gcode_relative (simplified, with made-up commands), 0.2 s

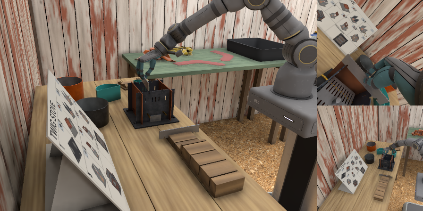R 565 -265 176, 20 -1 -98, 98 -1 20, 0, tips 13 34 104, 18 43 105, 1 42 105. Base. Camera 880 679 497, -34 -85 -41, -93 36 3

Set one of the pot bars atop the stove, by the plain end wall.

G91 G1 X-0.3 Y2.0 Z-6.5 A1.3 B-0.4 C3.9 S0.0
